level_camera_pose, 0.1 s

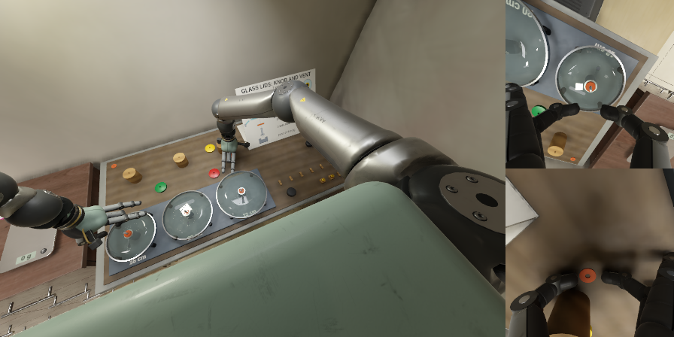R -107 727 505, 0 100 0, -13 0 -99, 31, tips 0 -25 129, 23 103 129, 0 23 130, -23 102 130. L -458 580 110, -1 100 0, -74 0 -68, 27, tips 0 24 129, 23 -100 132, 0 -21 130, -23 -102 129. Base. Camera 736, 0 86 51, 100 0 0
R473682376500600500487500401031t500500500i500500500m500500500r500500500 L386645277499600500426500432027t500500500i500500500m500500500r500500500 B500500500

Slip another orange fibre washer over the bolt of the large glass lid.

Rr500502499 L386645278499600500426500432028t500501500i500496496m500501500
